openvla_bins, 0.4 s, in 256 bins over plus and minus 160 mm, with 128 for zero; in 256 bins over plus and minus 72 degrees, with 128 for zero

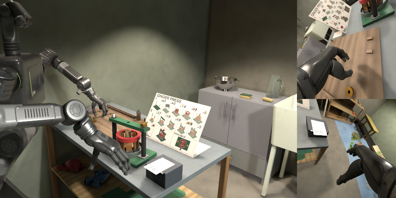R -131 227 799, -1 96 28, 100 2 -4, 96, tips 15 -12 123, 21 106 124, 4 106 125, -13 107 122, -28 104 102. L -320 104 1567, -1 96 28, -97 -7 21, 37, tips 16 -21 124, 24 -73 125, 7 -73 125, -10 -40 66, -21 -39 59. Base. Camera 1434, 1 -96 -28

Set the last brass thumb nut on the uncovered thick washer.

128 128 128 128 128 128 255 128 128 128 128 128 128 128 128 128 128 128 128 128 128 128 89 136 185 128 105 121 98 128 128 128 128 128 128 128 128 128 128 128 128 128 128 128 128 128 128
